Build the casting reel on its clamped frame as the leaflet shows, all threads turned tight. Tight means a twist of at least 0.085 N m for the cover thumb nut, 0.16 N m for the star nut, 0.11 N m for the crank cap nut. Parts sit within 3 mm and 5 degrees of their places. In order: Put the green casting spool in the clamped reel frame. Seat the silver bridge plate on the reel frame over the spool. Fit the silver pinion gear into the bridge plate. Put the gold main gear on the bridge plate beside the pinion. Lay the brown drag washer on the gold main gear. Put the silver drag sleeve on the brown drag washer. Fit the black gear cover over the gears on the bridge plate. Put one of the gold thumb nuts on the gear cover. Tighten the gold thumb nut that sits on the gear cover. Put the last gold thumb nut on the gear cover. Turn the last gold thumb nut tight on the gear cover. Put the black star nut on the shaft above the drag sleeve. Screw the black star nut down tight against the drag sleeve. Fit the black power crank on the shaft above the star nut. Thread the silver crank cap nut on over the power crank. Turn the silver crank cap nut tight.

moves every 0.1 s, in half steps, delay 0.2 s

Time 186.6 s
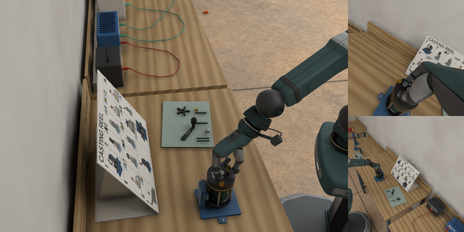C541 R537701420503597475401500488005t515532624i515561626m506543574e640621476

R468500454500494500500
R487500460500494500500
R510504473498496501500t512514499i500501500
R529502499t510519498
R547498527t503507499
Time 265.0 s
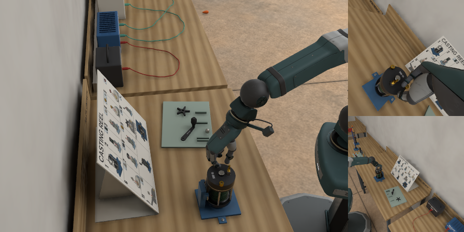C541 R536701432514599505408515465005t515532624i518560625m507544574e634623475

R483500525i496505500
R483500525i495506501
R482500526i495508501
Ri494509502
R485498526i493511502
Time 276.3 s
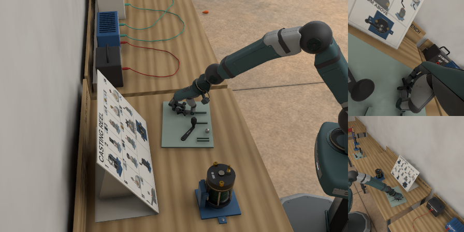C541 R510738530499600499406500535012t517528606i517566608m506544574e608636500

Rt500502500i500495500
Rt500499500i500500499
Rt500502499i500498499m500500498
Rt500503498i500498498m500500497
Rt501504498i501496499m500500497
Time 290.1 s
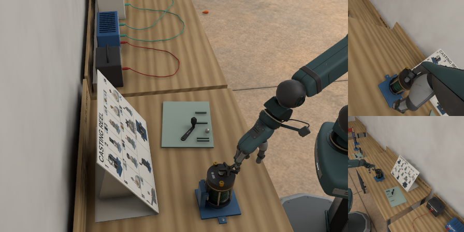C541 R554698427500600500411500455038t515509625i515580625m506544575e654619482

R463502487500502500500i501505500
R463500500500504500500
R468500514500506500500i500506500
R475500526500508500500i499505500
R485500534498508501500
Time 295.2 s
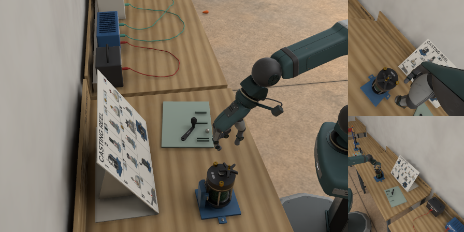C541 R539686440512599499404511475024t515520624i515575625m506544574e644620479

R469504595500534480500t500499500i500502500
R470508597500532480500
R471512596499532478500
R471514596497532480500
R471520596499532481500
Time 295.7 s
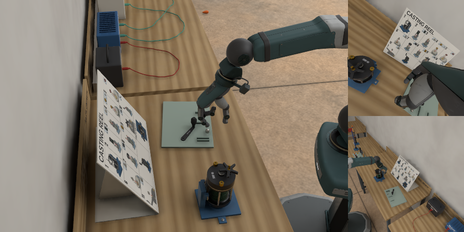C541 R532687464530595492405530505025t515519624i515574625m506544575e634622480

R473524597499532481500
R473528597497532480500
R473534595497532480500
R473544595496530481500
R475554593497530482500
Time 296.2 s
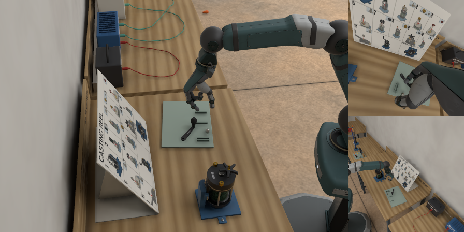C541 R525693489543588478418548531025t515519624i515574625m506544575e618628486

R478568578496526485500
R484576559497518490500
R491568532498510494500
R497552512
R500528500500500500500
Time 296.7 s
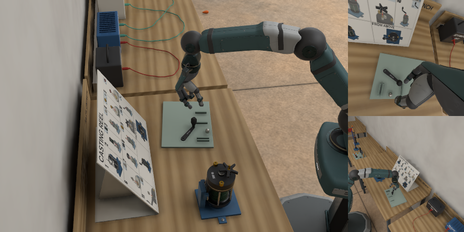C541 R520710508548580465435560547025t515519624i515574625m506544575e603639495

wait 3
R500500500
hold
hold
R498516501
R497534500
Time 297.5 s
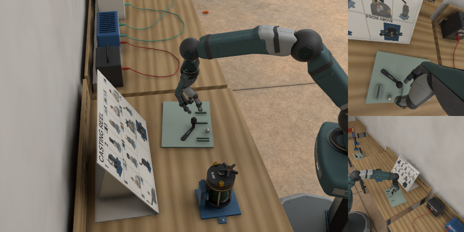C541 R520715509549580465435560547025t515519624i515574625m506544575e601641496

R497544500
R500544500
R500538500
R500528500
R500514500
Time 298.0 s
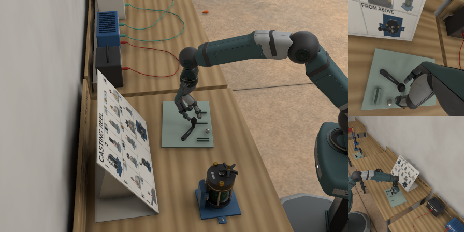C541 R519724509549580465436560547025t515519624i515574625m506544575e599643497

hold
R500500500
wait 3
Rt500505500i500495500
hold
Rt500505500i500495500
Rt500504500i500495500
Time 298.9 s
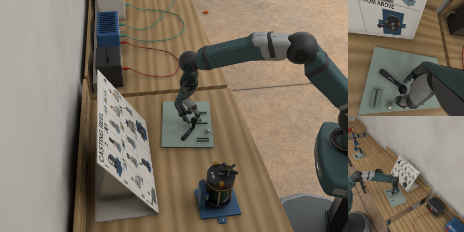C541 R519727509549580465435560547024t515520624i515574625m506544575e598643497

Rt500504500i500495500
Rt500504500i500495500
Rt500504500i500494500
Rt500501499i500498499
Rt500506498i501494498m500500498
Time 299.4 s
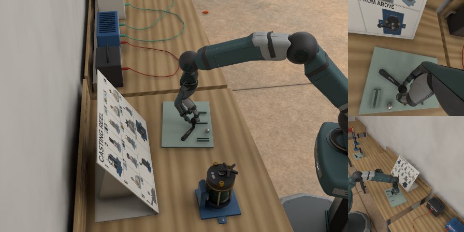C541 R519727509549580465435560547013t516527625i515566626m506544575e598643497

Rt500511497i501490497m500500497
R500490500t501512497i502489497m500500497
R500470500m500500497
R500446497500496500500i502489497m500500497
R503424490500490500500m500500497
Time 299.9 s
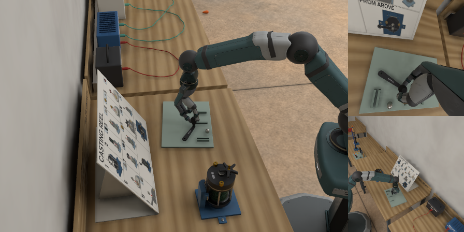C541 R519726509549580465435560547011t515528624i516564625m506544572e598643497

R503418480500480500500m500500497
R505426469500470500500
R505440464499464498500m500500497
R505452464499462498500
R505460464500464500500m500500497
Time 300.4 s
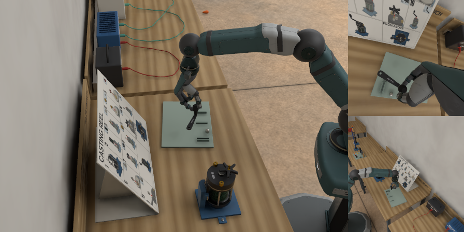C541 R520707504554580474428560535011t515528624i516564625m506544568e602640494

R507466462500464500500
R507470462500462500500m500501498
R505474464500462500500
R507476465500464500500
R507476462500464500500
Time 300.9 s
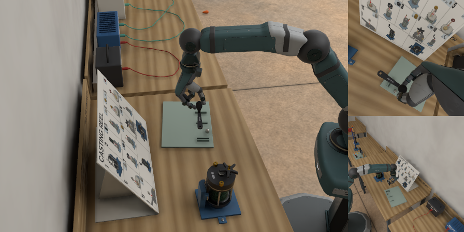C541 R522697495559580494420560508011t515528624i516564625m506544564e603638490

R508478464499464498500
R508480464500462497500
R508482464500462500500
R507484462500464500500
R508484464500464500500
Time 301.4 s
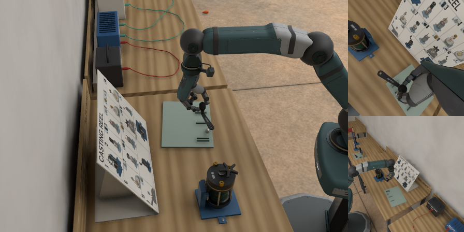C541 R524691486558580516423560479011t515528624i516564625m506545563e604637485

R508484464500464500500
R511484464500464500500
R509486466500464500500
R508488464499462498500
R509488466499464498500
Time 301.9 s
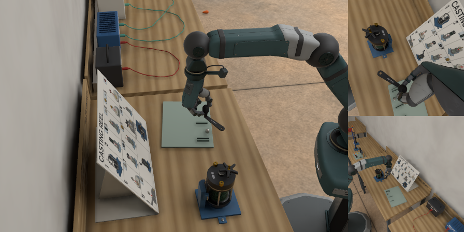C541 R526687476549580534434560454011t515528624i516564625m506545563e606635481

R509488466500464500500
R509488466500464500500
R511490464500462500500
R511490464500462500500t503510498m500500499
R511490467500464500500
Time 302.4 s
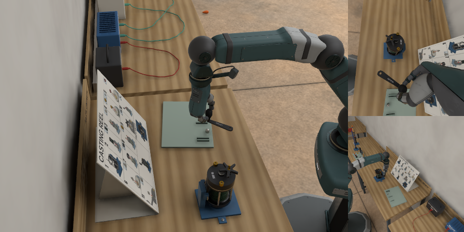C541 R528683467534580549454560434011t515528624i516564625m506545563e608634476

R509490466500464500500
R509490466500464500500
R511490467500464500500
R508494474500472500500
R503498488499486498500
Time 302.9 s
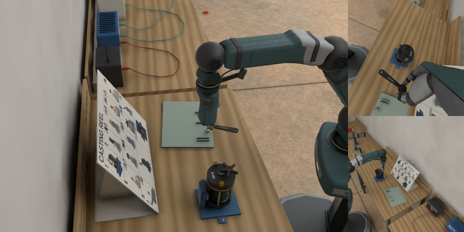C541 R530681458515580558480560423011t517528624i516564625m506545563e610633472

Rt500510498
hold
R501498502500500500500
R502498493500492500500
R507496480500476500500
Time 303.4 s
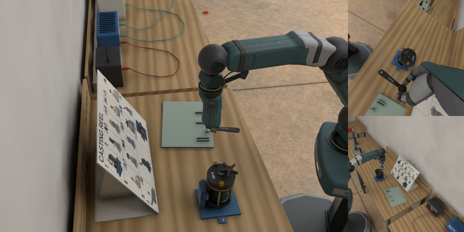C541 R530680456509580559488560421011t517528624i516564625m506545563e611633471

R512492469500466500500
R512492466500464500500
R511494467500464500500
R509494468500462500500
R511492467500462500500
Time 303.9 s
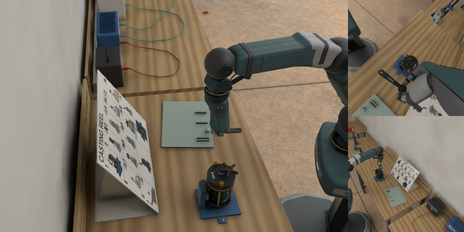C541 R532679449494580560508560421011t517528624i516564625m506545563e613632469

R511494467500464500500
R511496467500464500500
R511496467500462500500
R512494469500462500500
R512496469500464500500
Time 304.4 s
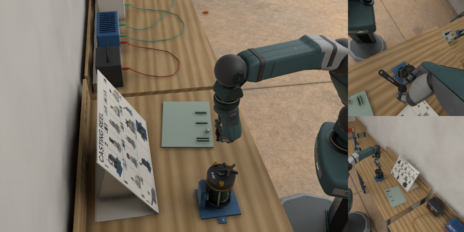C541 R534678441475580555532560427011t517528624i516564625m506545563e615631466

R511496467500464500500
R509496468500462500500
R509498468500462500500
R509498468500464500500
R509498468500464500500
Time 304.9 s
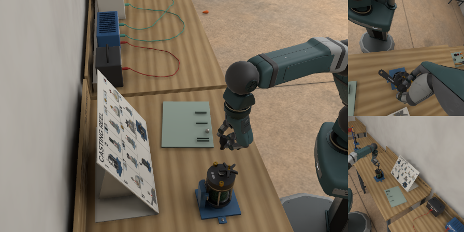C541 R536676431456580541558560445011t517528624i516564625m506545563e618631464

R509498468500462500500
R509500468500462500500
R509500468500464500500
R509502468500464500500
R509502468500462500500
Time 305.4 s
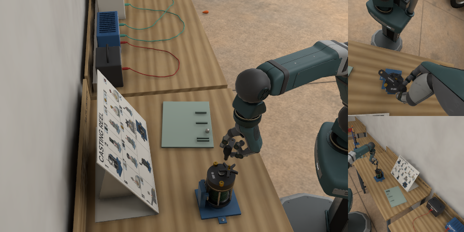C541 R538676421445580524573560468011t517528624i516564625m506545563e619631461

R509504468500462500500t500510497
R508506467500464500500
R509508468500464500500
R507512470500466500500
R507520475500472500500
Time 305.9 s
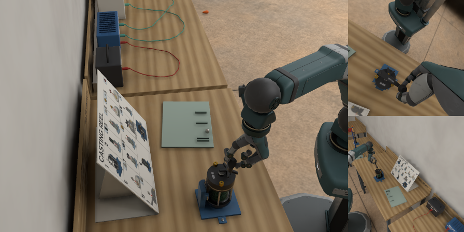C541 R540677412440580505579560493011t516528624i516564625m506545563e621631459

R504530485500482500500
R502526493500490500500
hold
hold
hold
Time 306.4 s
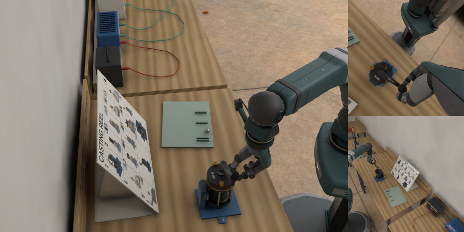C541 R541683406440580492579560511011t516528624i516564625m506545563e621631457

R500500500
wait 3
R507502502502502499500
R514506502502506496500
R517506502502506496500
R516506501502504496500
hold
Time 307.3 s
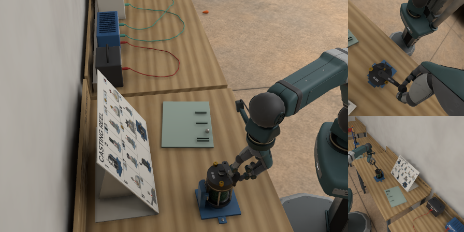C541 R543684406441581494580559510011t516528624i516564625m506545563e622631457

R503500500502502499500
R501500502
hold
hold
hold
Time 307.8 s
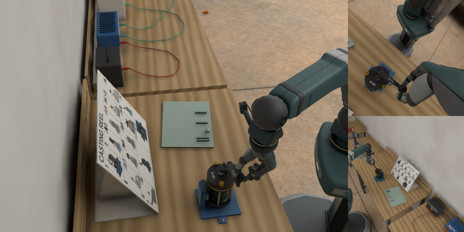C541 R545685407443582496581557509011t516528624i516564625m506545563e622631457

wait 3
R498500501
R498506501
R500510500
R500510500
R501510502
R501512502
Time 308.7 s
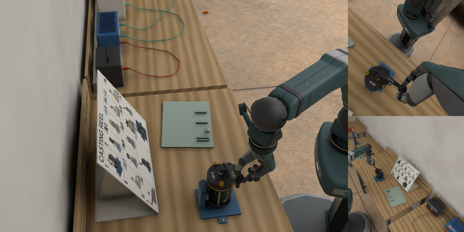C541 R545686407443582496581558509011t516528624i516564625m506545563e622631457

R500510500
R500506500
hold
hold
hold
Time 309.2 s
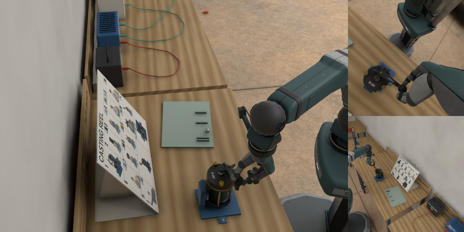C541 R545689407443582496581558509011t516528624i516564625m506545563e622631457

hold
R504500502500494500500
R508502504500488500500
R509502506500484500500
R510502507500484500500
R510502507500484500500
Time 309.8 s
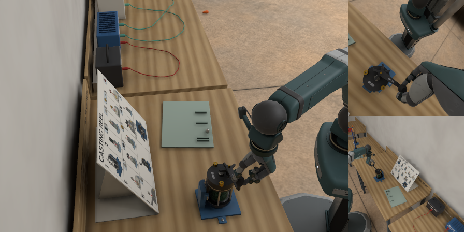C541 R546689407443582493581557513011t516528624i516564625m506545563e623630458

R510502507500482500500
R509502508500482500500
R509502508500484500500
R509502508500484500500
R509504508500484500500
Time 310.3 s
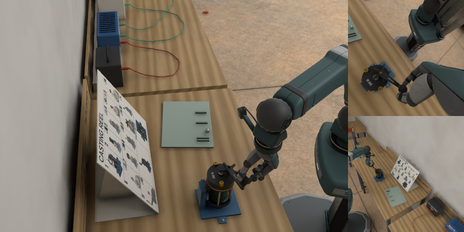C541 R549690408445582484578557525011t515528624i516564625m506545563e627628460

R508502507500484500500
R506502505500486500500
R504502505
hold
hold
